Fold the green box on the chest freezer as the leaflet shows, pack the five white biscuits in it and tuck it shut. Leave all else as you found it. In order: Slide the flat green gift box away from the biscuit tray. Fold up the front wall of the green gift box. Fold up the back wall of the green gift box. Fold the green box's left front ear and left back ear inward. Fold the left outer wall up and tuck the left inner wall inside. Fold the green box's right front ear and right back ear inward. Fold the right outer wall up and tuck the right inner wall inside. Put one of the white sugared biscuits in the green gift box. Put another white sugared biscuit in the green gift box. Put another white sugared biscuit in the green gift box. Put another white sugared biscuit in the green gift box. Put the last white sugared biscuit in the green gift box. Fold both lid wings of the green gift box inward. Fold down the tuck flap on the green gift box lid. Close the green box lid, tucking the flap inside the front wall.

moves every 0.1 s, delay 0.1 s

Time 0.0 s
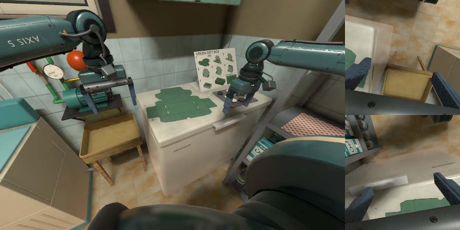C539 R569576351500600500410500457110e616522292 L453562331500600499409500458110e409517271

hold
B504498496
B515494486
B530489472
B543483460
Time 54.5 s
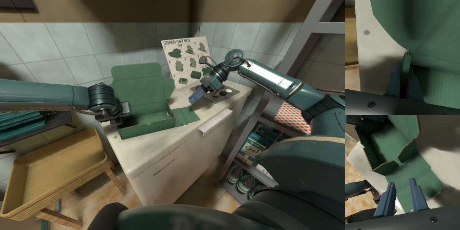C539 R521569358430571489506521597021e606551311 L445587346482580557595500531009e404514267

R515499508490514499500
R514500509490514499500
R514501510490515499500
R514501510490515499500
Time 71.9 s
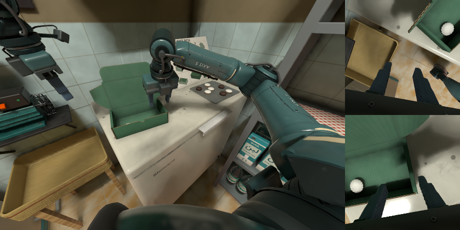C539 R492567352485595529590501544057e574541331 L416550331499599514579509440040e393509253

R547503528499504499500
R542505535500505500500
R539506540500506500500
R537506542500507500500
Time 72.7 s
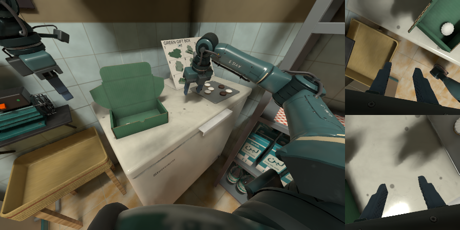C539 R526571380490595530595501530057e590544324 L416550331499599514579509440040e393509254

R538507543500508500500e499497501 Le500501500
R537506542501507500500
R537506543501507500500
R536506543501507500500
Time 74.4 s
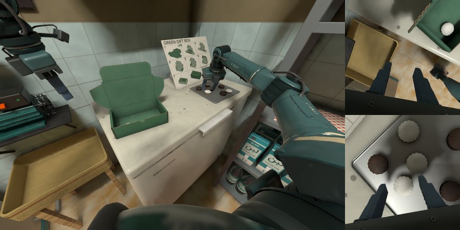C539 R555585415497595532599500510057e584546328 L416550331499599514579509440040e394509254

R500507500500500500497
hold
R500500500500500500497
hold
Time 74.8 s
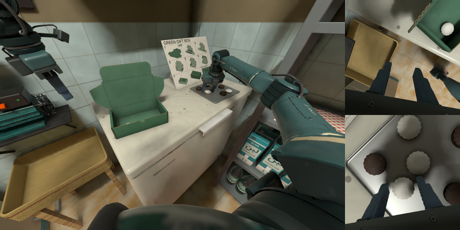C539 R555587415497595532599500510048e584547328 L416550331499599514579509440040e394509254

R500500500500500500497
hold
R500500500500500500497
hold
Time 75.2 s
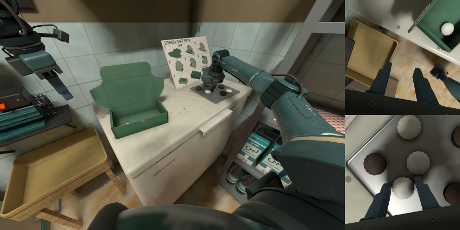C539 R555587415497595532599500510042e584547328 L416550331499599514579509440040e394509254

R500500500500500500497
hold
R500500500500500500497
hold
R500493500500500500497
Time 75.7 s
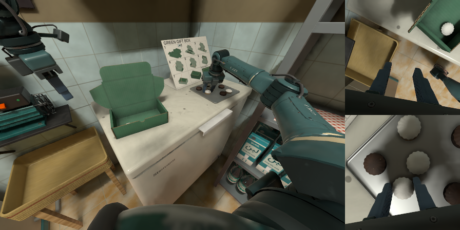C539 R555587415497595532599500510038e584547328 L416550331499599514579509440040e394509254

R500476500
R496464496500499500500
R488466486500498500500
R479477476500496500497
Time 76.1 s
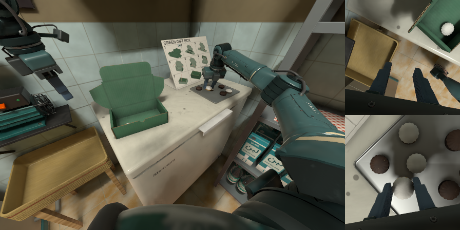C539 R555579414496595532599500511038e583544328 L416550331499599514579509440040e394509254

R472487466500494500500
R467493460499493500500
R464496458499493500500
R463496458499493500500
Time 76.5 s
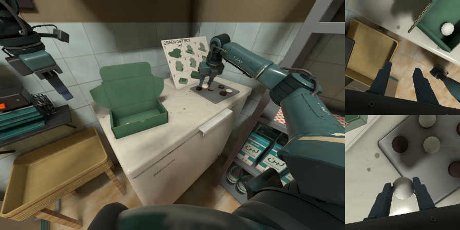C539 R544572401494595532598500518038e589543325 L416550331499599514579509440040e393509254

R463496458500493500500
R463495458500493501500
R463495457499493501500e498497501
R464495458499493500500e493496504
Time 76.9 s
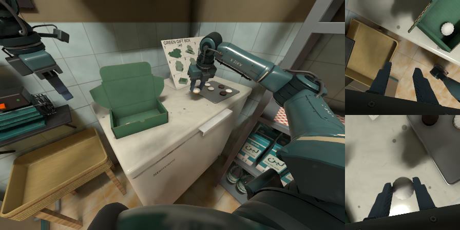C539 R528570383491595531596500528038e590544324 L416550331499599514579509440040e394509254

R463495458499493500500e489495506
R463496459499493500500
R462495460500493501500
R460496464500494501500
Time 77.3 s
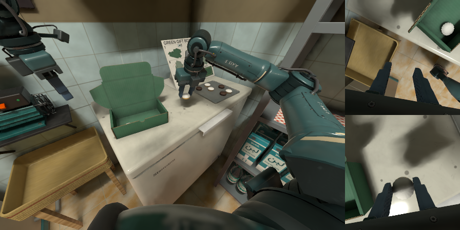C539 R510567363487595529592500539038e584542327 L416550331499599514579509440040e394509254

R457497470499496500500
R453498476499498500500
R450499480500499500500
R450503484
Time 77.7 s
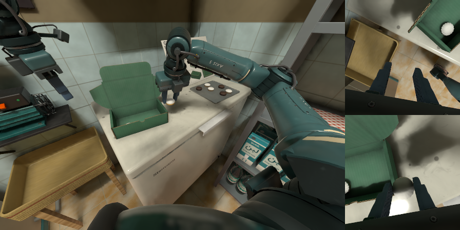C539 R494566352486595528590501544038e573540332 L416550331499599514579509440040e394509254

R454510487
R460520489
R467529491
R474532492
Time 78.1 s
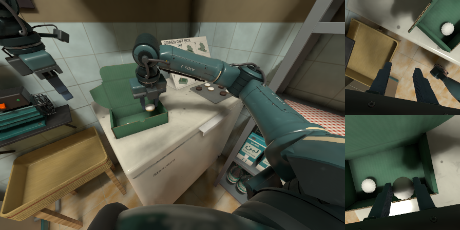C539 R473572346486595528590500544038e552542335 L416550331499599514579509440040e394509254

R483529494
R490525497
R496521499
R499516500500500500510
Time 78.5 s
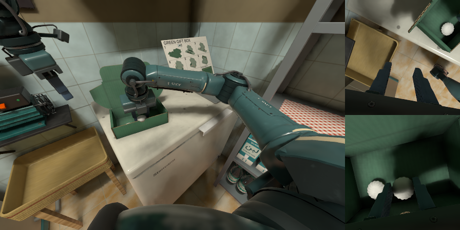C539 R466583344486595528590500544038e548546335 L416550331499599514579509440040e394509254

R500508500
hold
hold
hold
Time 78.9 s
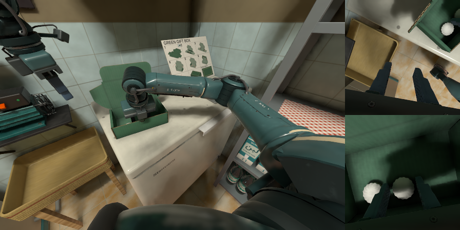C539 R466587344486595528590500544048e548549335 L416550331499599514579509440040e394509254

hold
R502485501
R505470502e503483501
R515461504e512478500
R527462508500500500509
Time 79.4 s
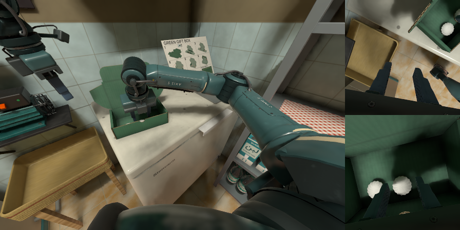C539 R468579344485595528590501544048e548546335 L416550331499599514579509440040e394509254

R536468511
R541477512
R546488513
R549496515
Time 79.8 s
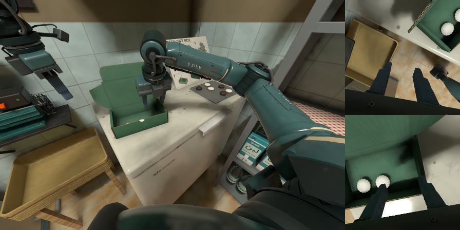C539 R483567349485595529590501544057e561539334 L416550331499599514579509440040e394508254

R549500518
R546501522500501500500
R542502528500503500500
R538504533500505500500
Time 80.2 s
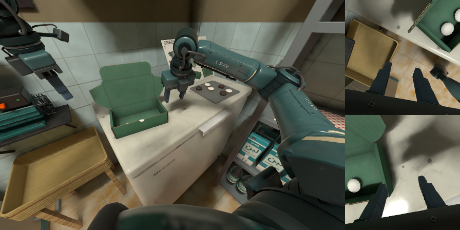C539 R506567359485595529591501542057e583542328 L416550331499599514579509440040e393508254

R535506538500506500500
R535506540501506499500
R535506540501506499500
R534505540501506500500
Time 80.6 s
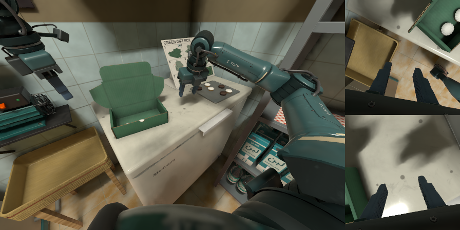C539 R521569375488595531594500535057e589543325 L416550331499599514579509440040e394508254

R535505541501506500500
R534505541501506500500
R534506540501506500500e500497499
R534506540501506500500
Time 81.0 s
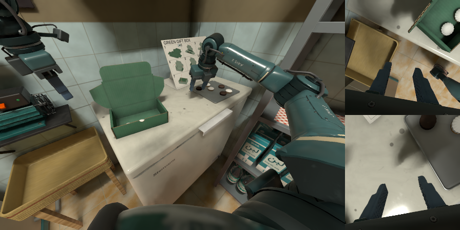C539 R534571390491594532596500527057e591544324 L416550331499599514579509440040e394508254

R534504540501506500500
R534505540501506500500
R533505541501506500500
R533505541501506500500
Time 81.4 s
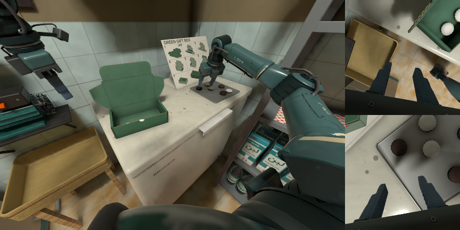C539 R549573407493594533598500519057e588543325 L416549331499599514579509440040e394508254

R529504537502505500500
R526503533502504500500
R521502526501504500500
R510501514
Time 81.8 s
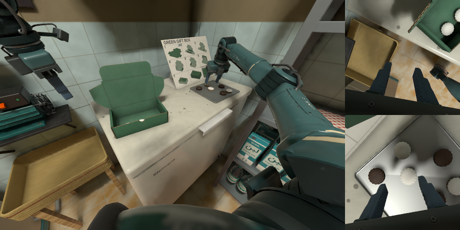C539 R563575423496594534599501511057e575540331 L416549331499599514579509440040e394508254

R502499505
hold
hold
R499512501
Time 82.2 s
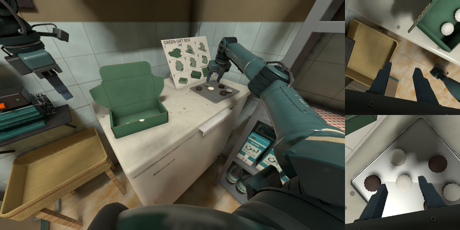C539 R563575424496594535599500510057e573539332 L416549331499599514579509440040e394508254

R500524502
R500526501
R500520500500500500497
R500513500
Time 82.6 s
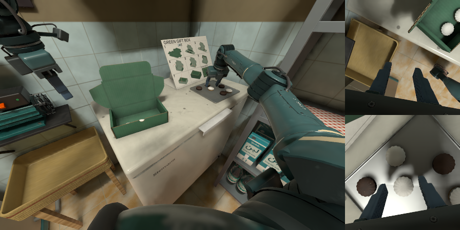C539 R563584425496594535599500510057e574543332 L416549331499599514579509440040e394508253

R500509500
R499505500500500500497
hold
R500500500500500500497
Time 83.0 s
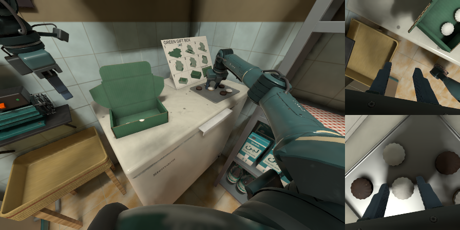C539 R563587425496594535599500510051e574545331 L416549331499599514579509440040e394508254

hold
R500500500500500500497
hold
R500500500500500500497
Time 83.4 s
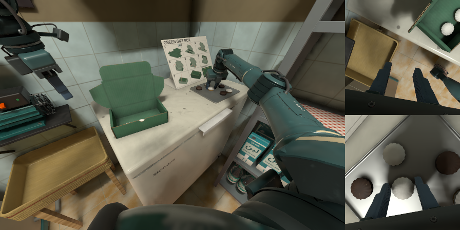C539 R563587425496594535599500510045e574545331 L416549331499599514579509440040e394508254

hold
R500500500500500500497
hold
R500500500500500500497
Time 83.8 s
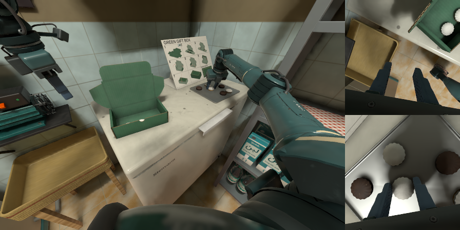C539 R563587425496594535599500510038e574545331 L416549331499599514579509440040e394508254

hold
R500499500500500500497
R500486500
R499468499
R492463492500498500500
R483471481500497500500
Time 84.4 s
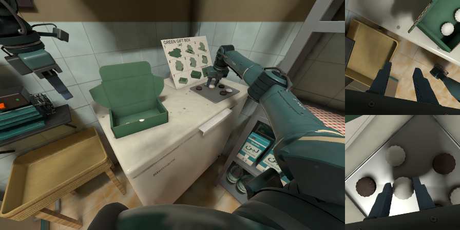C539 R563581425496594535599500510038e574542332 L416549331499599514579509440040e394508253

R475483470500496500500
R468491461500495500500
R464496456500494500500
R463497455499493500500
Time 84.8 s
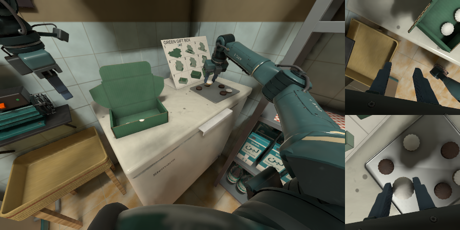C539 R553572413494593535599500516038e584542327 L416549331499599514579509440040e394508254

R463496455499493500500
R462496455499494500500
R462497456499494501500
R462497456499494501500
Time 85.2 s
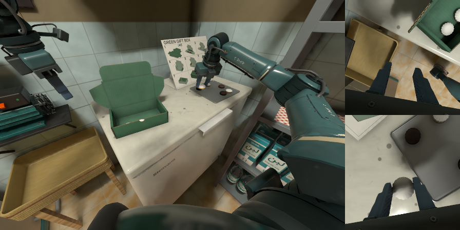C539 R537570395492593535597499525038e591543324 L416549331499599514579509440040e394508254

R462496456499494500500
R462496456500493500500e495496503
R462495456500493501500e491495505
R463496456499494501500e487495507
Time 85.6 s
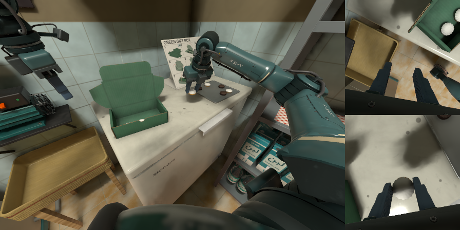C539 R520568374488593534594500535038e590543324 L416550331499599514579509440040e394509254

R461497458499494500500
R460496462500494500500
R456497467500495500500
R452499474
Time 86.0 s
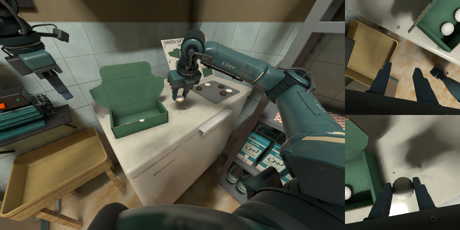C539 R503566357485593533590500543038e579541330 L416550331499599514579509440040e394508254

R450501481
R450504486
R464516492
R481532499
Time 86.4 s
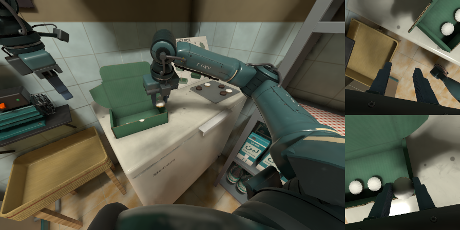C539 R484567349485594532590500544038e564540334 L416550331499599514579509440040e394508254

R494538504
R498535503
R500527502
R500522501500500501510
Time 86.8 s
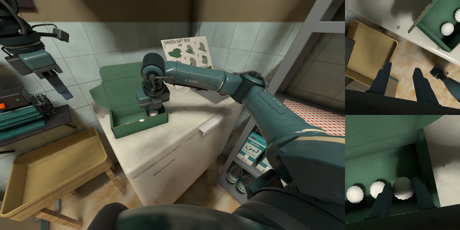C539 R479582350484594532590500544038e561548334 L416550331499599514579509440040e394508254

R500513500
R500505500500500500500
hold
hold
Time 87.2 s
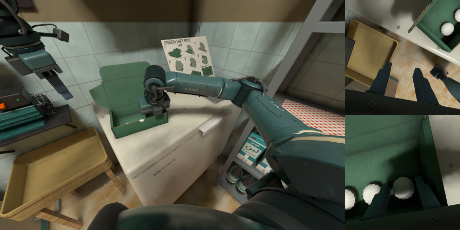C539 R479587350484593532590500544048e562549334 L416550331499599514579509440040e394508254

hold
R501484499
R501468499
R503455497e498476500
R508454497500500500509e503474499
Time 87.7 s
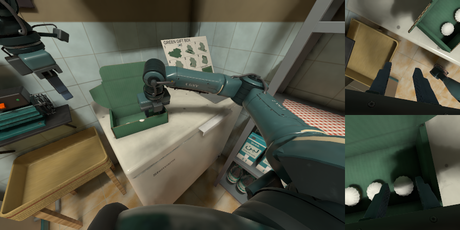C539 R479578350484593532590501544048e561544335 L416550331499599514579509440040e394508254

R524467502e518483496
R540484509
R549496515
R551500518500501500500
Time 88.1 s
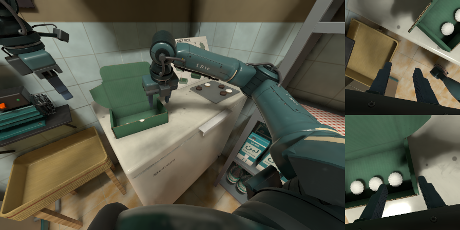C539 R491566351484593532590501544057e574540331 L416550331499599514579509440040e394508254

R550502522502507499500
R548503527504513499500
R546504531505517499500
R546504533505519499500
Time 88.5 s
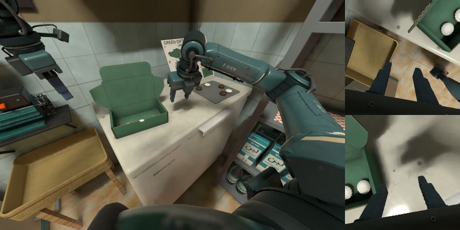C539 R512567362488592537595499533057e589542325 L416550331499599514579509440040e394509254

R545505533505519498500
R545505533506519498500
R545505533506518499500
R545504533506518499500
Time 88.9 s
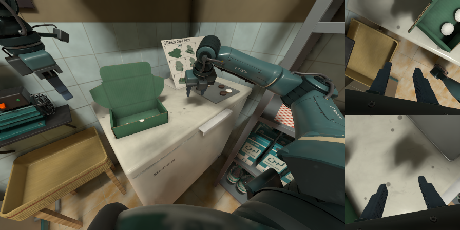C539 R531569376502589546600496505057e597544320 L416550331499599514579509440040e394509254

R545504534506518499500
R545505534506518499500e508500495
R545505533506519499500e505500497
R545505533506519499500e502501499
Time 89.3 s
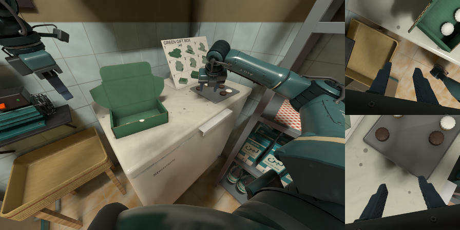C539 R551572390515585550597495478057e600545317 L416550331499599514579509440040e393509254

R544505533506518499500e499501501
R545504534506518499500
R544504534506518499500
R544504534506518499500
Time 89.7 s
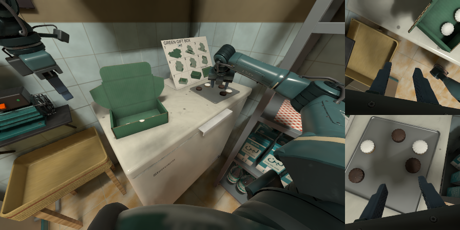C539 R571574404530581550588497452057e598545318 L416550331499599514579509440040e393509254

R544504533506518498500
R541504531506517498500
R526503520504511499500
hold
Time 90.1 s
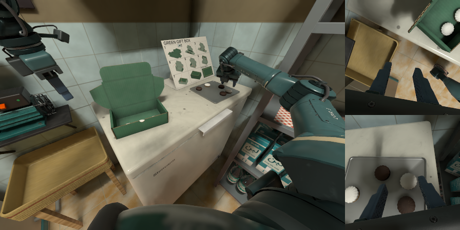C539 R589576417544577547573500431057e592546323 L416550331499599514579509440040e393509253

hold
hold
hold
hold
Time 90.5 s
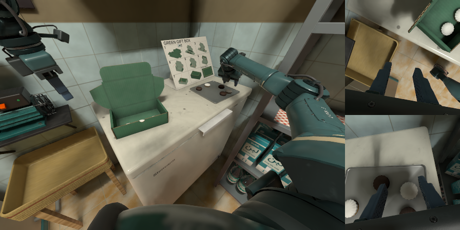C539 R589576418545576547572501431057e592546323 L416550331499599514579509440040e393509254

R503512499500500500497
R505523498
R504525498500500500497
R501519499
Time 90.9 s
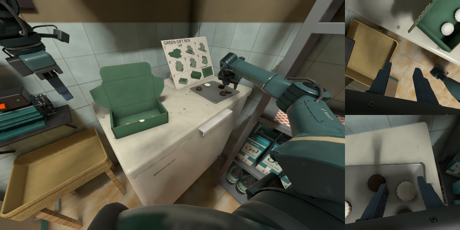C539 R590582417545576547572500431052e593548322 L416550331499599514579509440040e393509253

R500513499500500500497
R500509500
R500505500500500500497
hold
